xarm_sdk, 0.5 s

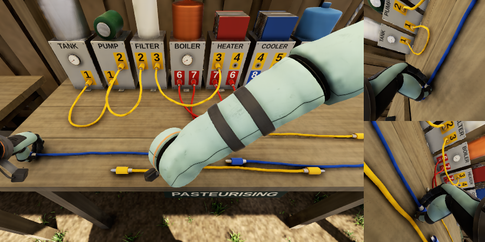R 487 -39 13, 5 -34 -94, 100 1 5, 22, tips 12 22 104, 18 57 105, 3 57 105. L 487 419 12, 5 35 -94, -100 0 -5, 8, tips 14 -32 102, 17 -52 104, 3 -55 104. Base. Head 0 27. Camera 249 2 392, 70 0 -71, 0 -100 0
right.set_servo_cartesian([487.3, -39.4, 13.3, 176.9, 19.9, 89.2])
right.set_gripper_position(235)
right.move_thumb(12.3, 21.9, 104.4)
right.move_index(17.5, 56.9, 105.0)
right.move_middle(3.1, 56.5, 105.5)
left.set_servo_cartesian([486.7, 419.4, 11.8, -176.7, 20.2, -89.0])
left.set_gripper_position(87)
left.move_thumb(13.6, -32.4, 101.7)
left.move_index(17.1, -51.6, 103.6)
left.move_middle(3.1, -54.8, 104.4)
base.move(0.0, 0.0, 0.0)
head.move(0.0, 27.1)

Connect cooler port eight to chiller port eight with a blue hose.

right.set_servo_cartesian([487.6, -40.3, 11.9, 176.8, 19.9, 89.2])
right.set_gripper_position(121)
right.move_thumb(12.3, 28.3, 104.8)
right.move_index(17.5, 52.9, 106.0)
right.move_middle(3.1, 50.3, 105.5)
left.set_servo_cartesian([486.5, 419.5, 11.1, -176.9, 20.2, -89.0])
left.set_gripper_position(71)
left.move_thumb(13.5, -34.9, 101.5)
left.move_index(17.1, -48.7, 102.9)
left.move_middle(3.6, -51.2, 103.9)
base.move(-0.2, 0.0, 0.0)
head.move(0.1, 27.2)
